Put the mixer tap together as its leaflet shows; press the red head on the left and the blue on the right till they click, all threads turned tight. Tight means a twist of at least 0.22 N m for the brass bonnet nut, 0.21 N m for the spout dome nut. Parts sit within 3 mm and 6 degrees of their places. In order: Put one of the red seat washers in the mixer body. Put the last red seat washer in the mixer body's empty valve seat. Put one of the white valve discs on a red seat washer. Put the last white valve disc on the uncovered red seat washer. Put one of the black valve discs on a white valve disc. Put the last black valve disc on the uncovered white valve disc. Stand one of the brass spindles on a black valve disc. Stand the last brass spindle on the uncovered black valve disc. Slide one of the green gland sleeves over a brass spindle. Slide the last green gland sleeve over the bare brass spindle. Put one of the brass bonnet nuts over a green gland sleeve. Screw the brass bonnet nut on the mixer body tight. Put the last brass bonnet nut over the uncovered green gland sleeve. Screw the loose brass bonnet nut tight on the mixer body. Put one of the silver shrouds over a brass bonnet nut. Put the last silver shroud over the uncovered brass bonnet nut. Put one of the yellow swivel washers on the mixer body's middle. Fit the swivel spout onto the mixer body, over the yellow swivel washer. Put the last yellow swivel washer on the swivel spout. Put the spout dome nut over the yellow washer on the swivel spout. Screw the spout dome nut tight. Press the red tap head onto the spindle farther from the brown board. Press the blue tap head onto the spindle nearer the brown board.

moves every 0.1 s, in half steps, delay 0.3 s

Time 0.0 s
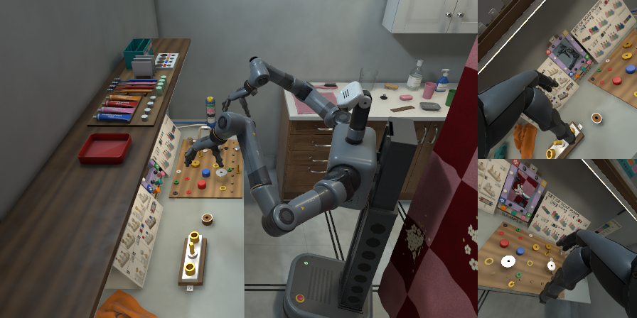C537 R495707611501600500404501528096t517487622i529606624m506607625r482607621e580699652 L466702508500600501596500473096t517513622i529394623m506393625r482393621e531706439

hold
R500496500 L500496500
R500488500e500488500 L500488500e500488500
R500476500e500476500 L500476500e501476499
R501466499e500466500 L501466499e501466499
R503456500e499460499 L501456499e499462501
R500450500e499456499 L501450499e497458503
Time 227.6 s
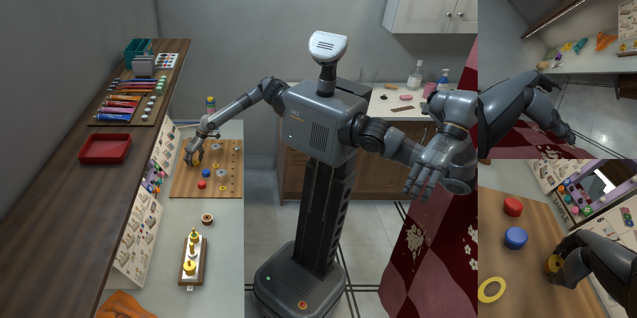C537 R441780615500600500425500434037t516521623i526574625m506575625r487541558e535690646 L620655426499600500568501573096t517513622i529394623m506393625r482393621e677684466

R507466410500478500500e493518493
R508468403500474500500e476504498
R510472398500472500500
R510474398500474500500
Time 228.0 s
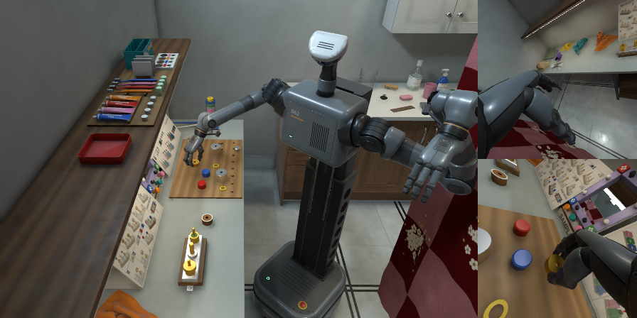C537 R442772600500600500434500425037t516521623i526574625m506575625r487542557e537696644 L621655425499600500568501573096t517513622i529394623m506393625r482393621e677684466

R510476398500474500500
R510476398499472499500
R510478398499472499500
R508478397500472500500
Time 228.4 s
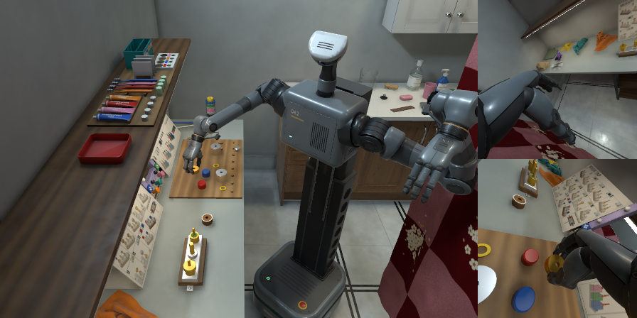C537 R444767578500600501451500413037t516521623i526574625m506575625r487542557e529697643 L621655425499600500568501573096t517513622i529394623m506393625r482393621e677684466

R510480395500472500500
R511480397497474500500
R511482397497474500500
R510482398500472500500
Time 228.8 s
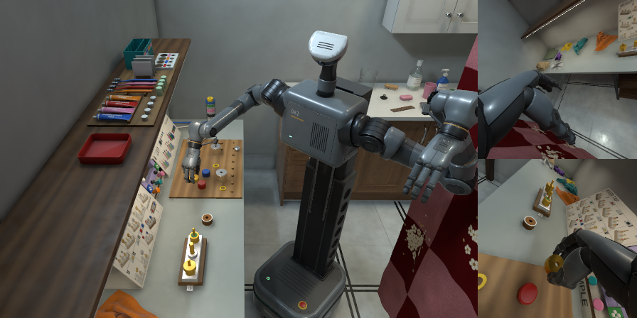C537 R447762555500600501471501404037t516521623i526574625m506575625r487542557e515699639 L621655425499600500568501573096t517513622i529394623m506393625r482393621e677684466

R508482397500472500500
R508484397499472501500
R510486395497472500500
R511486397499472499500
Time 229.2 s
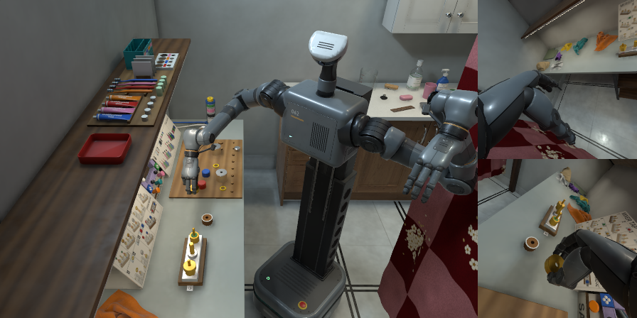C537 R449759533500600501491501400037t516521623i526574625m506575625r487542557e499702630 L621655425499600500568501573096t517513622i529394623m506393625r482393621e677684466

R511486397500474500500
R511488394499474501500
R510490395497472500500
R508492400497472500500
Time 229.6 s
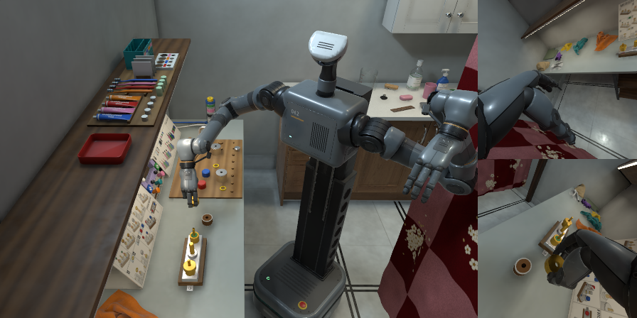C537 R451756511500600501511501401037t516521623i526574625m506575625r487542557e485706614 L621655425499600500568501573096t517513622i529394623m506393625r482393621e677684466

R510498412499478501500
R508502428499482501500
R506506452500488500500
R503508472500492500500
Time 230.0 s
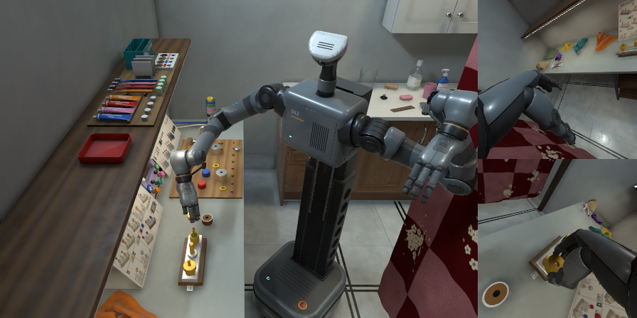C537 R454755489500600501530501405037t516521623i526574625m506575625r487542557e476709593 L620655425499600500568501573096t517513622i529394623m506393625r482393621e677684466

R500506489
hold
Rt504525493r500501499
hold
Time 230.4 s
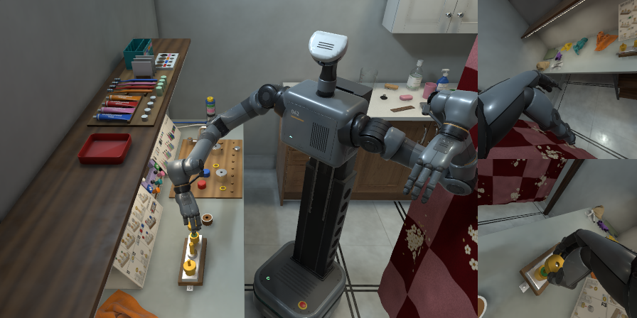C537 R454757482500600501537501407037t516521623i526574625m506575625r487542557e475710585 L621655425499600500568501573096t517513622i529394623m506393625r482393621e677684466

hold
hold
hold
R499502501499500499500
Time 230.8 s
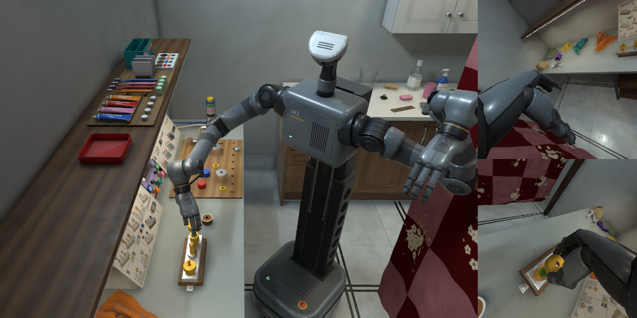C537 R454757482500600501537501407037t517521623i526574625m506575625r486543556e475710585 L621655425499600500568501573096t517513622i529394623m506393625r482393621e677684466

R496506501497500497500
R497508500
R500506500
R501508501
R501510501
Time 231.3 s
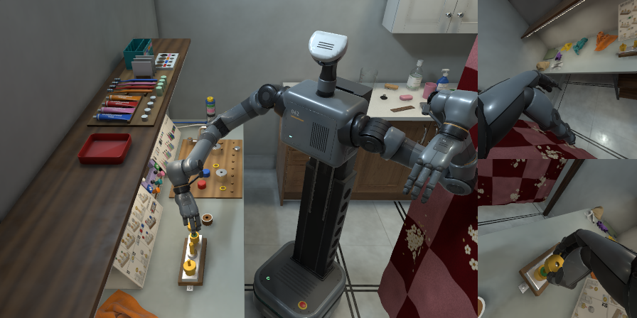C537 R454758482501600499537499407037t518521623i526574625m506575625r486543556e475711585 L621655425499600500568501573096t517513622i529394623m506393625r482393621e677684466

R500518500
R500524500
R500530500
R501532499
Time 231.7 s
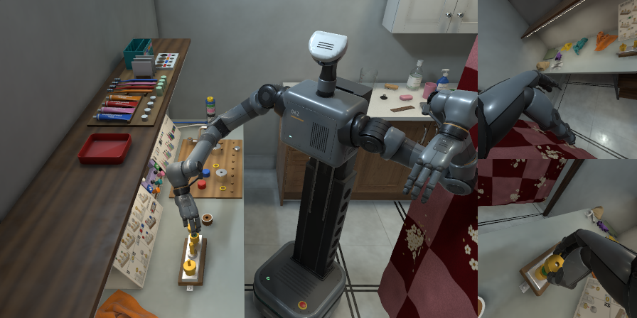C537 R454760482501600499537499407037t518521623i526574625m506575625r486543556e476711585 L621655425499600500568501573096t517513622i529394623m506393625r482393621e677684466

R500530500
R500522500
R500516500
R501514501
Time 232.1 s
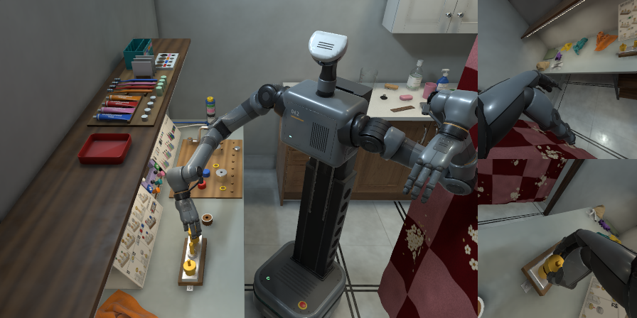C537 R454767482501600499537499407037t518521623i526574625m506575625r486543556e477713584 L621655425499600500568501573096t517513622i529394623m506393625r482393621e677684466

hold
Rt501525493
hold
hold
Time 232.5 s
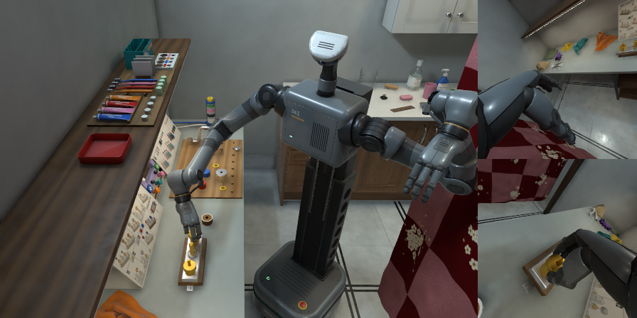C537 R454769482501600499537499407037t518521623i526574625m506575625r486543556e478714584 L621655426499600500568501573096t517513622i529394623m506393625r482393621e677684466

R500510503500542500500t501523494m500488496e525522523
R499512501501584499500t501522495i499489498m500489497e552542539
R501508501500600497500t502520495e569556528
R500508500499602499500i499491499m500489497
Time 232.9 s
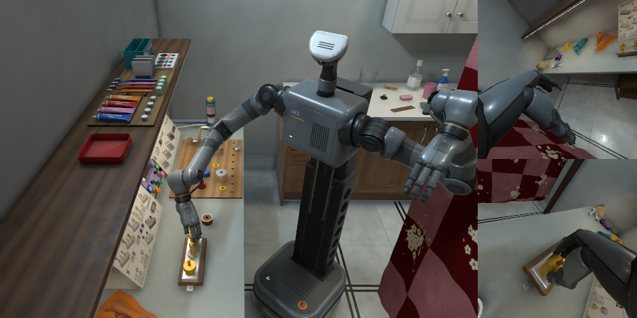C537 R454769482501600500533499406037t518521623i526574625m506575625r486543556e479715586 L621655426499600500568501573096t517513622i529394623m506393625r482393621e677684466

R497504497499604499500t502520495m500491497
R499502499500604500500
R497504500503604500500t502519496i499491498
R497504500503602500500
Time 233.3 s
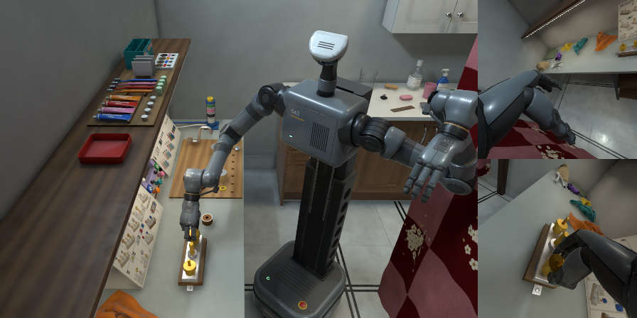C537 R454770482502600499462500407037t517521623i526574625m506575625r486543556e495728588 L621655426499600500568501573096t517513622i529394623m506393625r482393621e677684466

R497502500501602499500
R497504500501604499500e521506421
R499504501503604500500e481488426
R499504501503596500500e468478430
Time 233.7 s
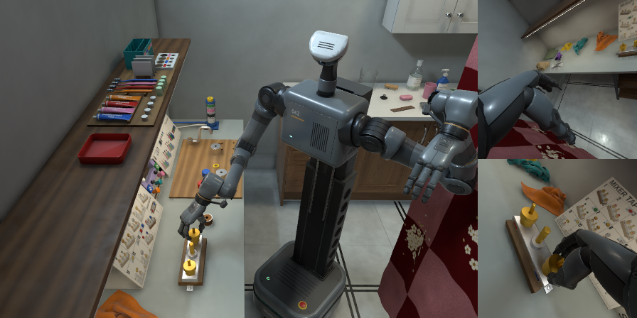C537 R454770481502600499409501458037t516520623i526573624m506575624r486543556e510736573 L621655425499600500568501573096t517513622i529394623m506393625r482393621e677684466

R499502501503560500500
R499502501501522499500
Rt502519496m500492498
Ri499492499
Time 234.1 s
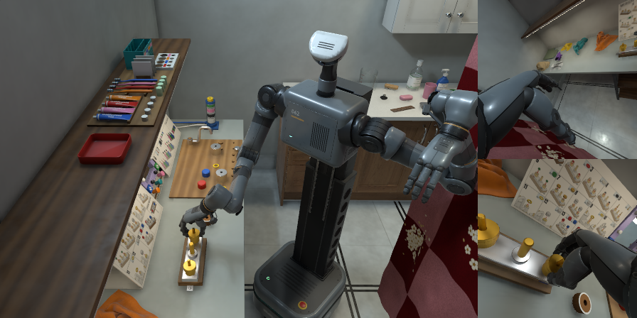C537 R454770481501600498404501527037t516520623i526573624m506575624r486543556e507733560 L621655425499600500568501573096t517513622i529394623m506393625r482393621e677684466

Rt502514497i500494499m500494499
R501504501501504499500t501505500i500498500m500498500
R501504501501506499500t500499500i500501500m500501500
R501504501501502501500t500499500i500501500m500501500
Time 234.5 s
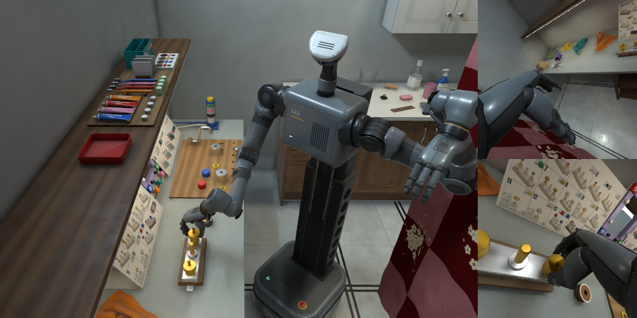C537 R454770481501600499405501531037t516520623i526573624m506575624r486543556e507733559 L621655425499600500568501573096t517513622i529394623m506393625r482393621e677684466

R500502500501490501500t500498500i500501500m500502500
R500500500501452501500t500498500i500502500m500502500e480502551
R499500501499412501500t500497500i500503500m500503500
R499500504499394501500
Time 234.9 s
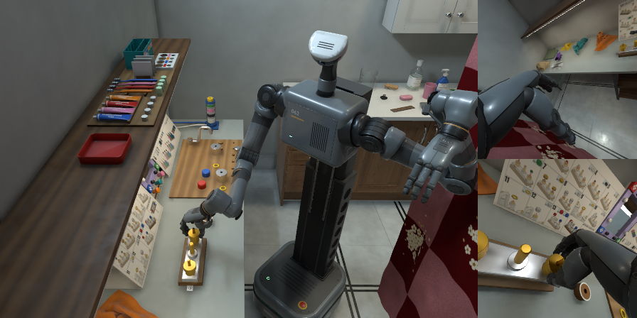C537 R454771481500600500405501532041t516518624i526576624m506577624r486543556e507733559 L621655425499600500568501573096t517513622i529394623m506393625r482393621e677684466

R500498503500390500500i500501500m500500499e452476603
R501498501500390500500t500498500m500499500r500498504
R501498499499390501500r500499505
R501498499497388500500r500499505
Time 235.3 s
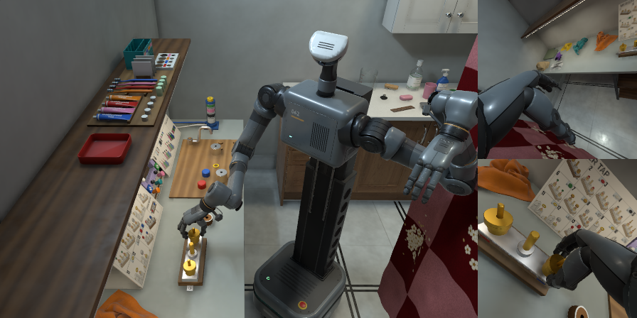C537 R454771482500600500405500470047t516516624i526578624m506580624r486543556e498731579 L621655426499600500568501573096t517513622i529394623m506393625r482393621e677684466

R500498500499390499500t501500500i500501500r500499506
R499496501499394499500r500499505
R497498500499398499500r500499504
R496498499499402499500
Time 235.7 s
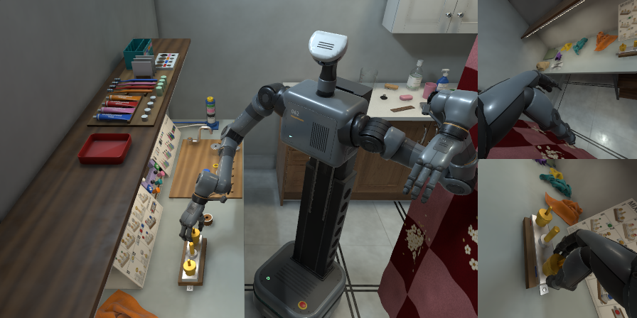C537 R454771482500600501448501414048t516514624i526578624m506579624r487542561e488722590 L621655425499600500568501573096t517513622i529394623m506393625r482393621e677684466

R496496499499404499500
R499494499499400499500m500501500r500500501
R500494497499394499500
R501496496499390499500t500505500i500495500m500495500
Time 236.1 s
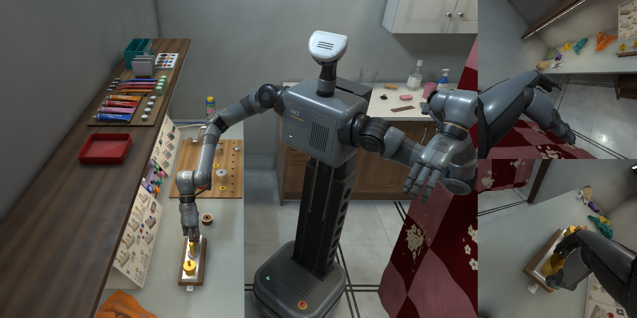C537 R454771482499600501530501404048t517514624i526579624m506579624r487540566e470704585 L620655426499600500568501573096t517513622i529394623m506393625r482393621e677684466

R501498496500390500500m500495500
R501496496501412499500t500505500m500495500
R501496499501452499500t499500500i500501500m500495500
R501498499500482500500t500506499i500498500m500498499r500500499
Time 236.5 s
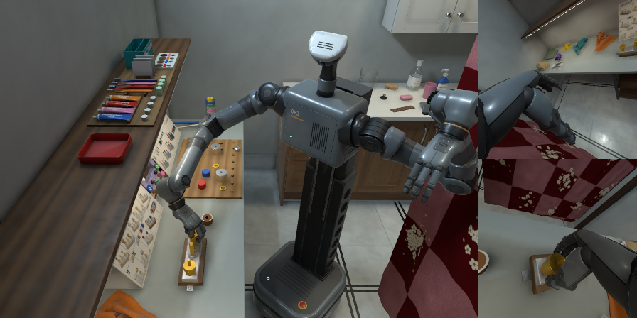C537 R454771482499600499588500453044t517516624i526577624m506577625r487540567e468701563 L621655426499600500568501573096t517513622i529394623m506393625r482393621e677684466

R501498501500492500500t500514497i500494499m500496498r500500497
R501498501500518500500t501520496i499491499m500494498
R501498499500566500500m500493498r500500497
R503498500500600500500t502519496i499492499m500491498r500500497
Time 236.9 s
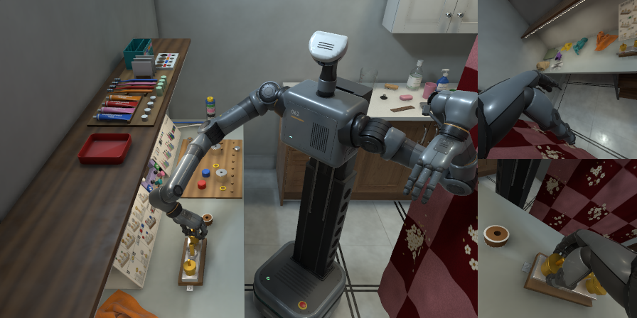C537 R454771482500600500599500483040t517517624i526575624m506574624r487540566e469699556 L621655425499600500568501573096t517513622i529394623m506393625r482393621e677684466

R501498501500610500500r500500497
R501498501500608500500r500500497e509504603
R501500501500604500500r500500497e520516589
R503500500500602500500e537536573
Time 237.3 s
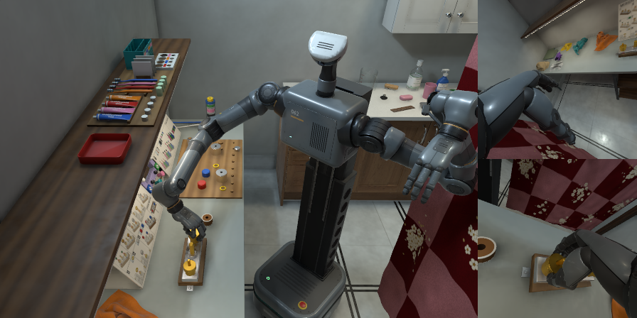C537 R454771482500600500577501437038t516519623i526574625m506574624r487540562e469703575 L620655425499600500568500573096t517513622i529394623m506393625r482393621e677684466

R503498500497600500500r500501497
R501498499497598500500e560562531
R501498499500602500500
R501498499501608501500r500501499
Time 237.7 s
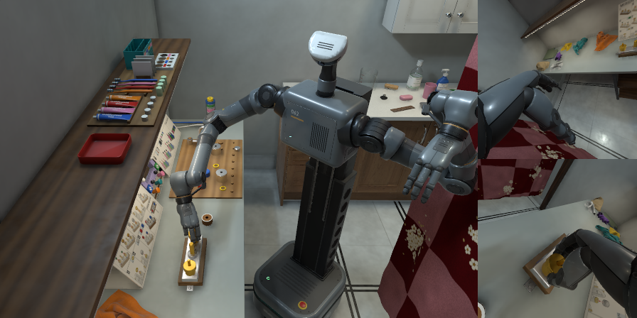C537 R454771482500600501520501402038t516519623i526574625m506574624r487540559e473707588 L620655425499600500568500573096t517513622i529394623m506393625r482393621e677684466

R501498499501612501500
R501498499501614501500
R501498499501614501500
R500498497501612501500e551532400
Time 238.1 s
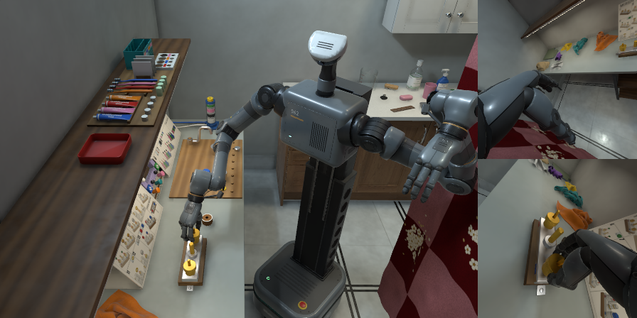C537 R454771482501600500439500421038t516519623i526574625m506574624r487542557e492725587 L620655426499600500568501573096t517513622i529394623m506393625r482393621e677684466

R500498497503612500500
R501498499503604500500t504519496r500501500e524500393
R501498499503566500500
hold
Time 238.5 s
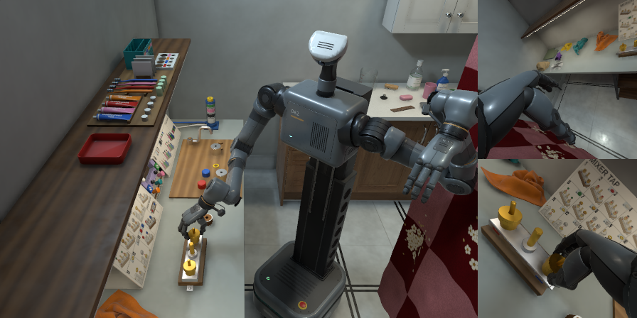C537 R454771482500600498400500492038t516519623i526573625m506574624r486542557e504733568 L621655425499600500568501573096t517513622i529394623m506393625r482393621e677684466

R501496499503504500500
hold
hold
hold
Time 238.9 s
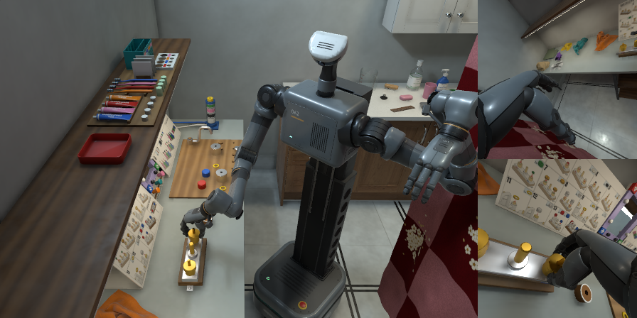C537 R454771482500600499405500531038t517519623i526574625m506574624r486543557e506733560 L621655425499600500568501573096t517513622i529394623m506393625r482393621e677684466

hold
R501498499500502500500t502509499i500496499m500495499
R501498499500504500500t500499500i500499500m500499500
Ri500501500m500501500
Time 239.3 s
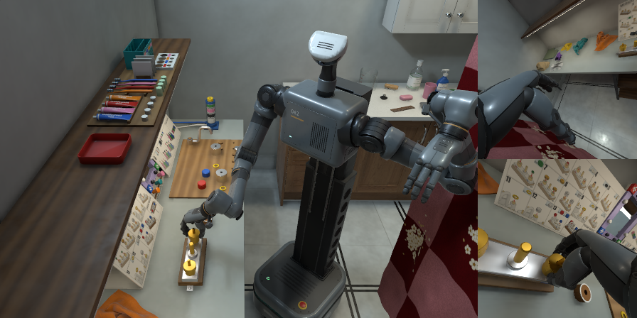C537 R454771482500600500405500531038t517519623i526574625m506574624r486543557e506732559 L620655425499600500568501573096t517513622i529394623m506393625r482393621e677684466

R501498499501490499500t500499500i500502500m500502500
R500498500501450499500t500498500i500502500m500502500
R500500503500412500500t500497500i500502500m500502500e468498593
R501502504500394500500t500497500i500503500m500502500
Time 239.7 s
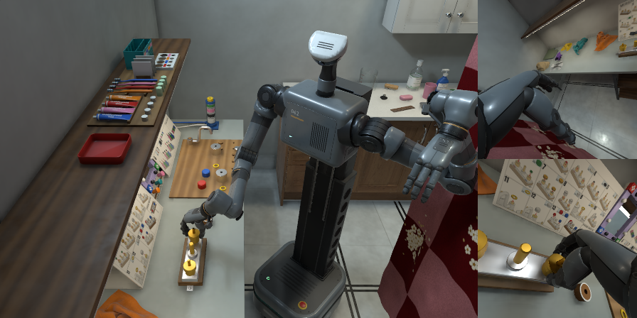C537 R454771481500600500405500532041t517517623i526575625m506576625r486543557e506732559 L620655425499600500568501573096t517513622i529394623m506393625r482393621e677684466

R501500504500390500500
R500500503499390499500r500498504e444460594
R501502501499390499500r500499505
R501502501500390500500r500499505
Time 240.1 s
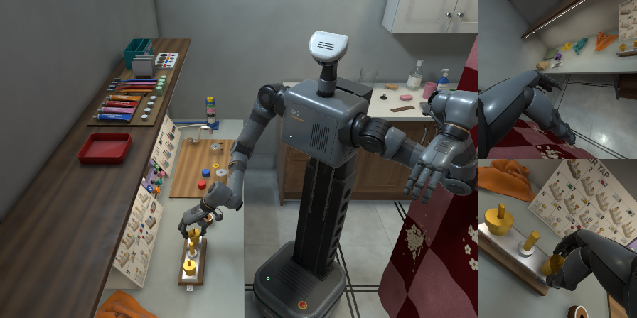C537 R454771481500600501405500469047t517515623i526578625m506578625r486543557e497730579 L621655426499600500568501573096t517513622i529394623m506393625r482393621e677684466

R500500503500390500500r500499505
R499498501499396499500r500499505
R497500503499402499500r500499504
R497500503499404499500
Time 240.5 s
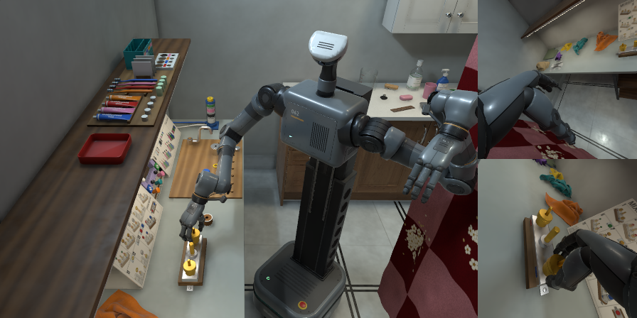C537 R455771482499600501457501410048t517514623i526579625m506579625r487542562e482716591 L621655425499600500568501573096t517513622i529394623m506393625r482393621e677684466

R496500501500406497500
R497498500500402497500
R499498499499396499500
R500498497499392499500t500505500i500495500m500494500
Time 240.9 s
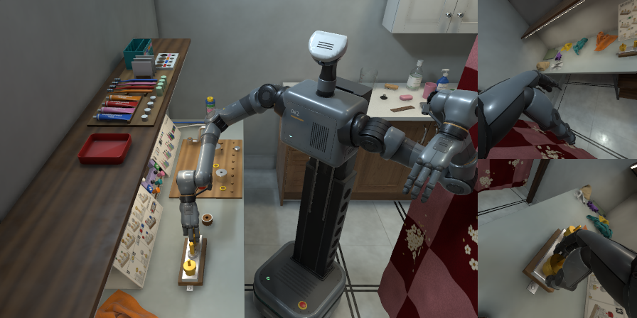C537 R454771482499600500528501404048t517514623i526579625m506579625r487540566e470702585 L621655426499600500568501573096t517513622i529394623m506393625r482393621e677684466

R501498499501390499500
R501498499501408499500t500505500i500495500m500494500
R501498499501448499500t500499500m500499499
R501498501503478500500t500507499i500497499m500497498r500500499
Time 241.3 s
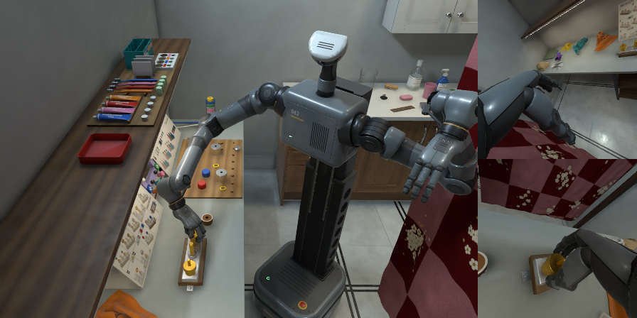C537 R453771482500600499587500451043t517516623i526577625m506576625r487540566e468700564 L620655426499600500568501573096t517513622i529394623m506393625r482393621e677684466

R500498503501490501500t501515498i500494499m500495498r500500497
R500500503500516500500t501520497i499492499m500492498
R501500501500562500500i499492499m500492498r500500497
R503500503500596500500t502517497m500492498r500500497
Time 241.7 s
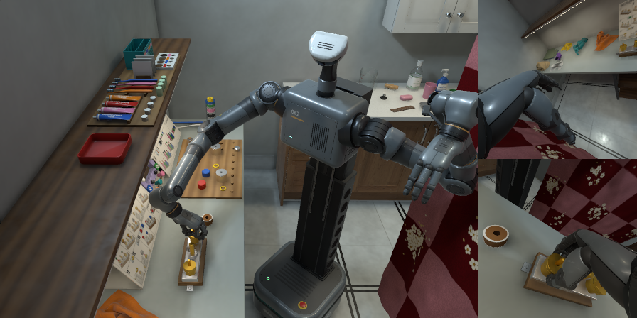C537 R454771481500600500599500483040t517517624i526574625m506573624r487540566e469699556 L621655425499600500568501573096t517513622i529394623m506393625r482393621e677684466

R503500503500610500500t502519496i499491498m500491498e501512616
R503500503499610499500t503519496r500500497
R503500503499604499500e517512592
R503500503499600499500r500501497e533532574
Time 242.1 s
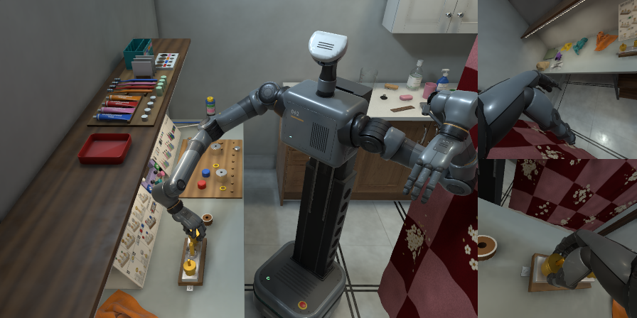C537 R453771482499600501579501439038t515519624i526574625m506573624r487540562e468702574 L620655425499600500568500573096t517513622i529394623m506393625r482393621e677684466

R504500501499598499500
R506498500499598501500e556560535
R504498499499602501500t504518496r500501498
R504498499500608500500
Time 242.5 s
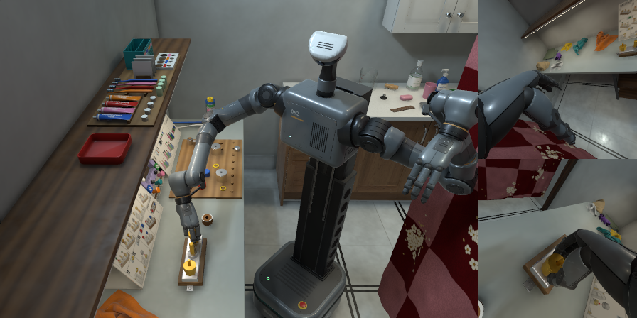C537 R453771482500600501515501401037t515519623i526574625m506573624r487541559e474707590 L620655425499600500568500573096t517513622i529394623m506393625r482393621e677684466

R504498499500612500500
R503498497499612501500
R503498497499612501500
R503498497500612500500
